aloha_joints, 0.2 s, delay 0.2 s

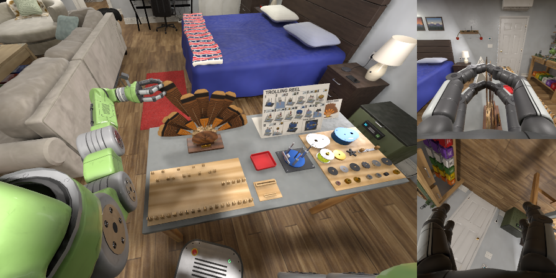R joints 80 -5 59 73 147 106 14, 180 -759 277, 11 -63 -77, 63 64 -44, 126, tips 18 -74 147, 18 74 147, -18 74 147, -18 -74 147. L joints 38 43 35 11 143 -134 48, 642 333 401, 38 -92 6, -92 -38 -3, 0, tips 19 5 145, 18 -6 145, -18 -6 146, -18 5 145. Torso joints 819. Base. Head 12 52. Camera 107 16 803, 60 13 -79, 21 -98 0
[0.668, 0.758, 0.602, 0.197, 2.504, -2.345, 0.846, 0.00, 0.019, 0.005, 0.145, 0.018, -0.006, 0.145, -0.018, -0.006, 0.146, -0.018, 0.005, 0.145, 1.401, -0.082, 1.032, 1.272, 2.564, 1.844, 0.238, 1.00, 0.018, -0.074, 0.147, 0.018, 0.074, 0.147, -0.018, 0.074, 0.147, -0.018, -0.074, 0.147, 0.819, 0.000, 0.000, 0.000, 0.208, 0.906]

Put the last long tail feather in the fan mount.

[0.653, 0.736, 0.552, 0.207, 2.479, -2.324, 0.771, 0.00, 0.019, -0.024, 0.125, 0.017, 0.037, 0.108, -0.019, 0.037, 0.109, -0.019, -0.037, 0.110, 1.401, -0.083, 1.032, 1.272, 2.564, 1.844, 0.238, 1.00, 0.018, -0.074, 0.147, 0.018, 0.074, 0.147, -0.018, 0.074, 0.147, -0.018, -0.074, 0.147, 0.819, 0.000, 0.000, 0.000, 0.207, 0.906]
